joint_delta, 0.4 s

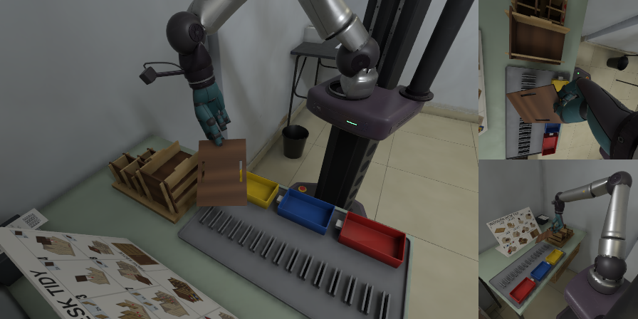R joints 48 42 53 87 157 -72 -72, 538 -36 221, 4 73 -68, -21 -66 -72, 0, tips 17 49 120, 22 64 126, 3 61 125, -10 40 66, -21 39 59. Torso joints 681. Base. Camera 767 361 558, -44 -61 -66, -79 61 -5

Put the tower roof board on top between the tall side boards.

R691566611546498622500500t500511495i500493498m501495498r500500500l500500500 B500500500
